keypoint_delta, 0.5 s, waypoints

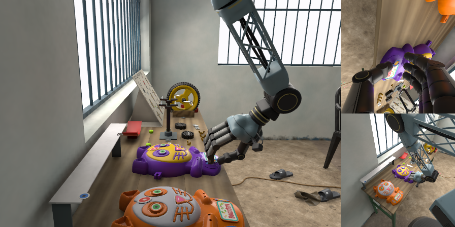R 156 348 783, -59 77 22, -80 -55 -23, 27, tips 0 -26 176, 30 24 178, 0 24 178, -30 24 178. Camera 1168, 0 25 97, 100 -1 0

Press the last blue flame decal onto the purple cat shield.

R457489494586521511571551520i500500500
